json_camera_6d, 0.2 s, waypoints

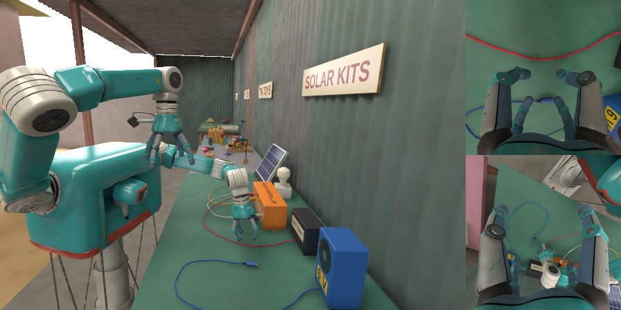R -183 10 684, -2 98 22, 30 -20 93, 126, tips 0 -73 123, 72 0 123, 0 72 123, -72 0 123. L 52 289 883, 17 97 20, 78 -25 58, 56, tips 0 35 123, 34 0 123, 0 -34 123, -35 0 123. Base. Camera 545, 2 -98 -22
{"right": {"position": [-0.183, 0.010, 0.684], "rotation": [-0.953, -0.087, 0.291, 0.303, -0.203, 0.931], "gripper": 0.126, "thumb": [0.000, -0.073, 0.123], "index": [0.072, 0.000, 0.123], "middle": [0.000, 0.072, 0.123], "ring": [-0.072, 0.000, 0.123]}, "left": {"position": [0.052, 0.289, 0.883], "rotation": [-0.606, -0.058, 0.793, 0.778, -0.254, 0.575], "gripper": 0.056, "thumb": [0.000, 0.035, 0.123], "index": [0.034, 0.000, 0.123], "middle": [0.000, -0.034, 0.123], "ring": [-0.035, 0.000, 0.123]}, "base": [0.000, 0.000, 0.000]}

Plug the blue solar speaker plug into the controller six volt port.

{"right": {"position": [-0.183, 0.010, 0.684], "rotation": [-0.953, -0.087, 0.291, 0.303, -0.203, 0.931], "gripper": 0.126, "thumb": [0.000, -0.073, 0.123], "index": [0.072, 0.000, 0.123], "middle": [0.000, 0.072, 0.123], "ring": [-0.072, 0.000, 0.123]}, "left": {"position": [0.049, 0.330, 0.822], "rotation": [-0.558, -0.072, 0.826, 0.816, -0.229, 0.531], "gripper": 0.056, "thumb": [0.000, 0.035, 0.123], "index": [0.035, 0.000, 0.123], "middle": [0.000, -0.035, 0.123], "ring": [-0.035, 0.000, 0.123]}, "base": [-0.001, 0.000, 0.000]}
